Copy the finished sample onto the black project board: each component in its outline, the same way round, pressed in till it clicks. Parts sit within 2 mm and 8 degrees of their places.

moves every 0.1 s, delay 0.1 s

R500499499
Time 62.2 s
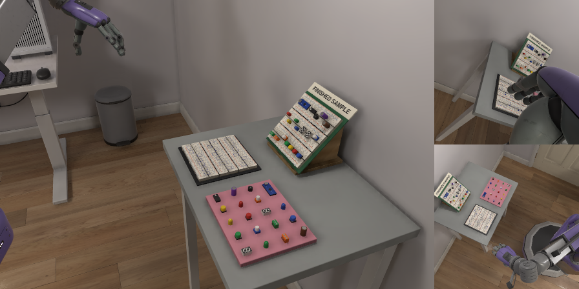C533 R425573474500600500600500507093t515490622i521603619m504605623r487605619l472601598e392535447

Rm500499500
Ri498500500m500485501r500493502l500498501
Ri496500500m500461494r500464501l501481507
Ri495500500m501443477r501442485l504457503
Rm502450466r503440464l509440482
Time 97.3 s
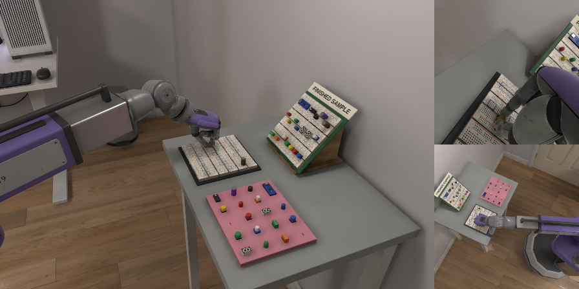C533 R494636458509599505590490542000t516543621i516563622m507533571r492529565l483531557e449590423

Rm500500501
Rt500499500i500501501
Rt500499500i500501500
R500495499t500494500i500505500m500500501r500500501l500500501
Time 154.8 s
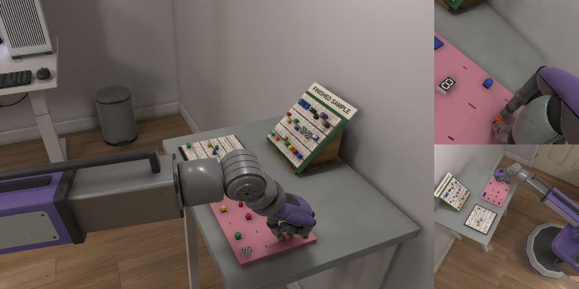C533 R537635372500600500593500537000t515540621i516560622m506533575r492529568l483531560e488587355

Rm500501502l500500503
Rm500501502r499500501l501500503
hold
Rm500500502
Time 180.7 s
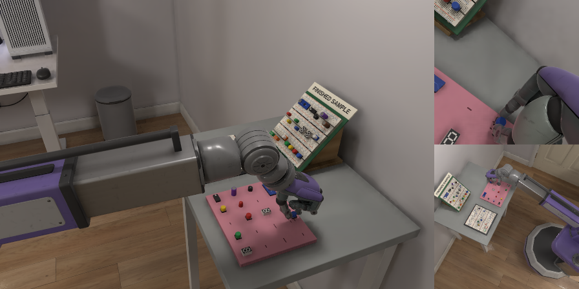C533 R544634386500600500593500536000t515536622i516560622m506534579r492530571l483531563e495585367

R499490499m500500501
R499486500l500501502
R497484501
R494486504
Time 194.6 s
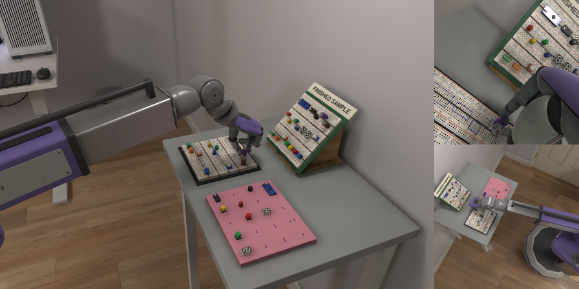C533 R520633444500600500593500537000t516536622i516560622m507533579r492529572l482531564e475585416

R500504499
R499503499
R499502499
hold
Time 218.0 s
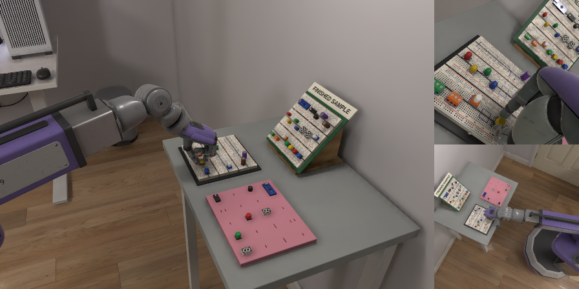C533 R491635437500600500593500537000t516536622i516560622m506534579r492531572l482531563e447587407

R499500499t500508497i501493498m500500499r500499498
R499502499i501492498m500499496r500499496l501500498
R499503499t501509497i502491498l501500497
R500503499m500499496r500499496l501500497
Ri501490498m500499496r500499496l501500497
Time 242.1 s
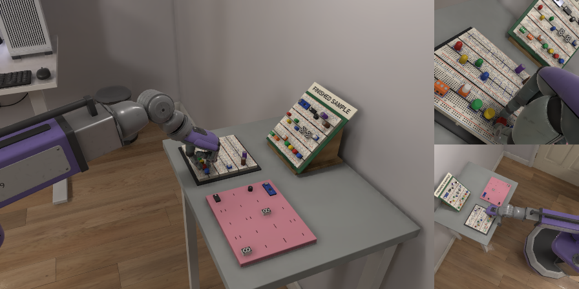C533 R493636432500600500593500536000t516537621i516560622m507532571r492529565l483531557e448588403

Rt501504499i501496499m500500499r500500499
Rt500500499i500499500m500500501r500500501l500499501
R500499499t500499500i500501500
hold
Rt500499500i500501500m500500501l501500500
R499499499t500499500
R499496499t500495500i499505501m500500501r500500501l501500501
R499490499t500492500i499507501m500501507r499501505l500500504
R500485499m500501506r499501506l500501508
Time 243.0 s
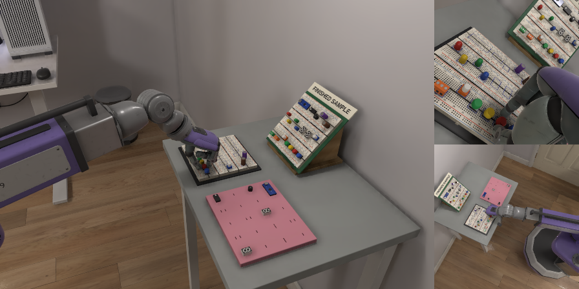C533 R493636432500600500593500536000t516534622i516563622m507532572r493529566l483530558e448588403

R500483499l500501506
R500486499m499503508r500501503
Rr500501503l500501502
Rm500503507r500501503l500501502
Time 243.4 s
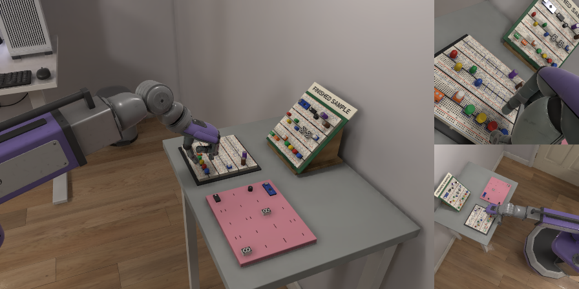C533 R493630432500600500593500536009t516527621i515568623m507534580r492530573l483531565e448583403

Rr499501503l500501502
Rr499501503l500501505
hold
Rt499496501i499505500r500500501l500501502
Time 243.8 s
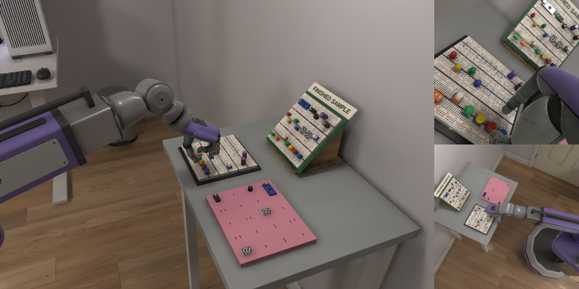C533 R493630432500600500593500536011t515527621i515569623m507536586r491531577l482532568e448583403

Rt499485503i499517500l500500502
Rt499473502i500527497l500500501
Rt500470500i501528496
Rt500477498
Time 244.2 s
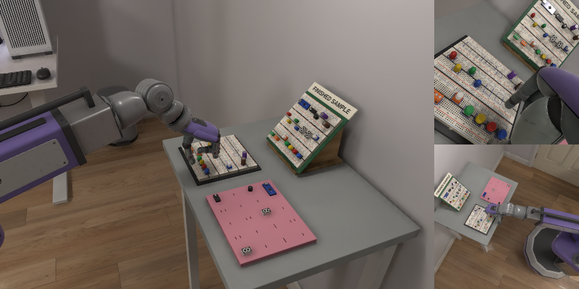C533 R493630432500600500593500536033t514513624i514585623m507537587r491531579l482532570e448583403

Rt501488498
hold
hold
R502499492t500501500i500498501
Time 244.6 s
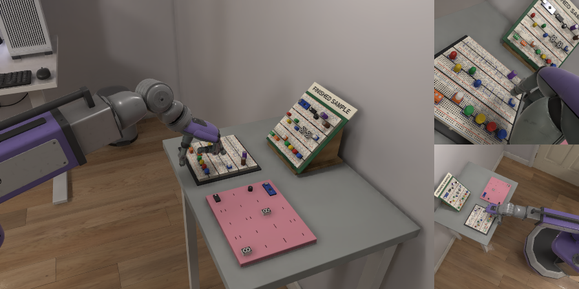C533 R493630432500600500593500536064t515490622i515603619m507537587r491531579l482532570e448583403

R504499484t500505500i500495502
R507499474t500508500i500492502
R509499467t500510499i500491502
R512499457t500510499i500491499
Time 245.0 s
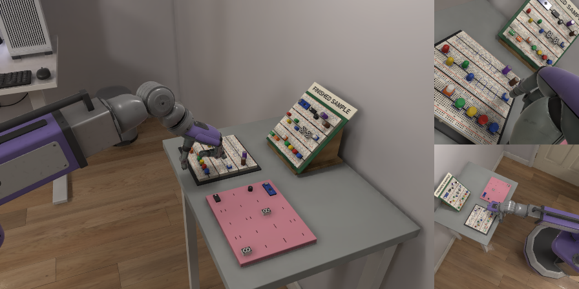C533 R494630427500600500593500536057t515495622i515598620m507537587r491531579l482532570e450583399

R514500451t500510494i500491494
R513505454t500511488i500491489
R510510463t500510487i501491486
R506516477t501509490i501490490
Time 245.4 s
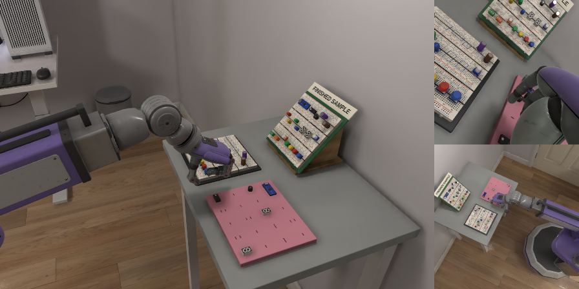C533 R500631409500600500593500536037t516509616i515585615m507537587r491531579l482532570e453584384

R503519488t501509493i501490494
R500517496t501510495i501490498
R499511499t501510497i501491499
Rt501506499i501495500
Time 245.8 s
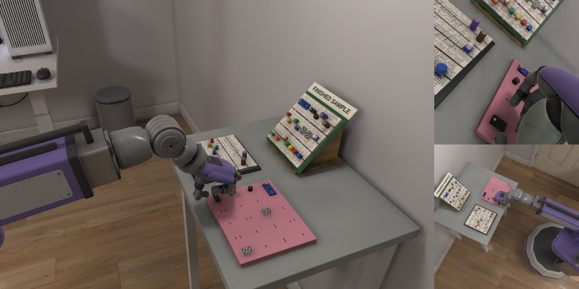C533 R502638403500600500593500536018t517521605i517573605m507537587r491531579l482532570e455589379

Ri501495500
R500499499t500501500
Rt500502500i500498500
Rt500503500
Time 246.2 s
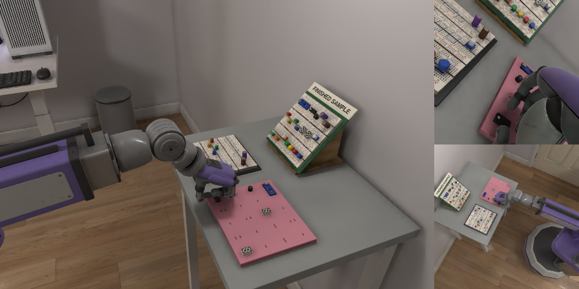C533 R502639403500600500593500536009t518527604i518565605m507537587r491531579l482532570e454591379

R499500499t500501500i500498499
R499502499500499500500i499500500
R499503499t500501500i500501500
R499503499i500501500
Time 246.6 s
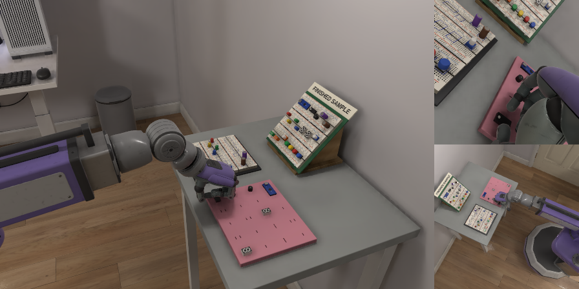C533 R502640403500600500593500537006t517529604i518564605m507537587r491531579l482532570e454591379

R499503499
R500502499
R500501499
hold
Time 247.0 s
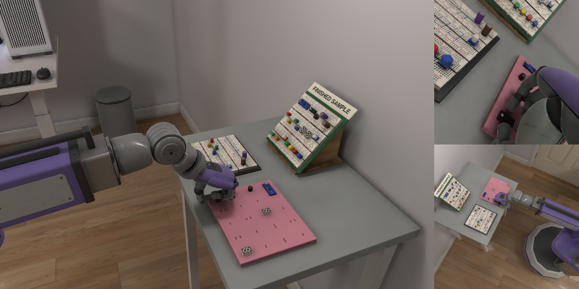C533 R502641403500600500593500537005t517531604i518565605m507537587r491531579l482532570e454592379

Rt500503500i500497500
Rt500505500i500496500
Ri501496499
Ri501495499
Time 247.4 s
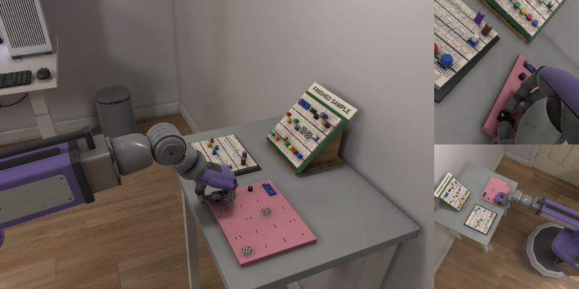C533 R502641403500600500593500537000t517534604i518562605m507537587r491531579l482532570e454592379

Ri501495499
Rt500501500i500496499
Rt500499500i500499500
Rt500501498i500498498m500499498r500499497l500500499
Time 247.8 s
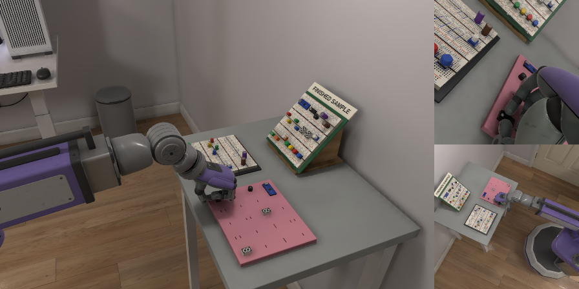C533 R502641403500600500593500537000t517535604i519558604m507537587r491531579l482532570e454592379

Rt501502498m500498496r500499496l501499497
Rt501504498i501496498m500498496r500499496l501499496
Rm500498496r500499496l501499496
Rt500504498m500498496r500499496l501500497
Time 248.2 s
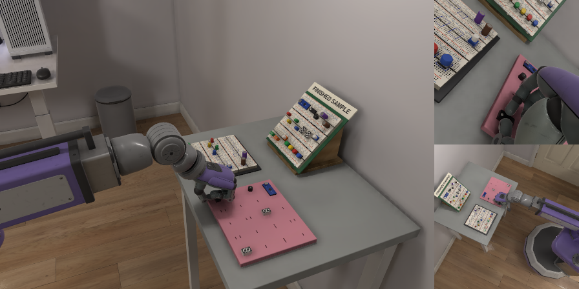C533 R502641403500600500593500537000t518536603i519557603m507535583r491530575l482531566e454592379

Rm500499496r500499496l501500497
R500500500t500504497i501495498m500499496r500499496l501500497
Rt500504498i501496498m500499496r500499496l501500496
R500499500t499503498i500496498m500499496r500499496
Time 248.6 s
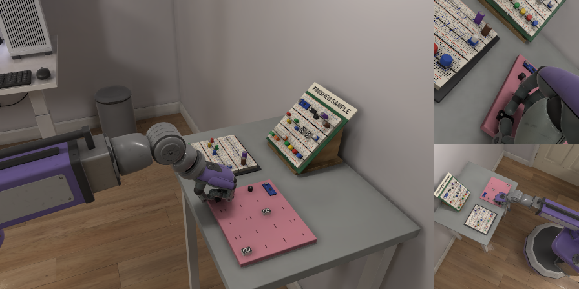C533 R502641403500600500593500537000t518537604i520557603m507533578r491529571l483531562e454592379

R500498500t500502498i500497499m500499496r500499496
R500496500m500500497r500500497
R500493499t500502498m500501499r500501498l500500501
R500492499i500498498m500501501l500500502
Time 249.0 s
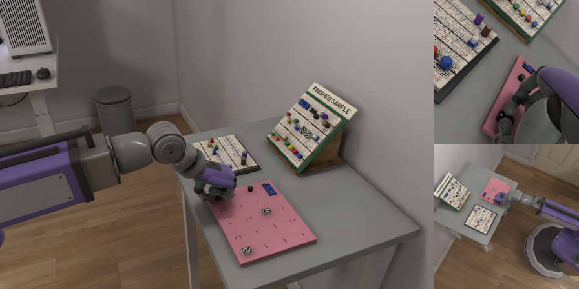C533 R502640403500600500593500537000t518537604i519557604m507532573r492528568l483531559e454592379

R500494499m500501502r500501499l500500503
Rt499501499m500500503r500501500
hold
Rm500500502l501500502
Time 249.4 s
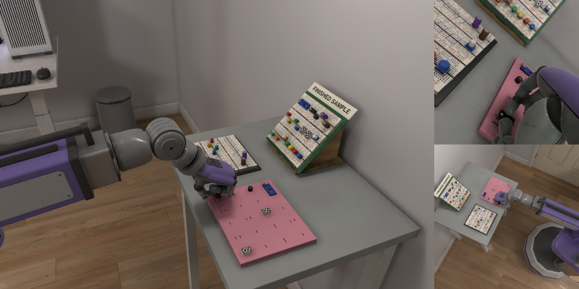C533 R502638403500600500593500537000t518537604i519558603m507533576r492530569l483531561e455590379

hold
R499497499i500498499r499500500
R499494499l501501502
R500490499m500501501
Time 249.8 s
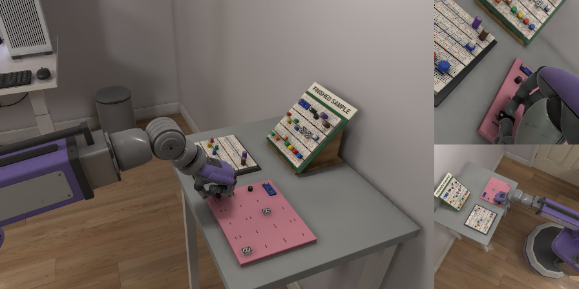C533 R502638403500600500593500537000t517537604i519558603m507533577r492530570l483531562e454590379

R500486499r500500499
R500484501501500500500
R501486505
R503490511
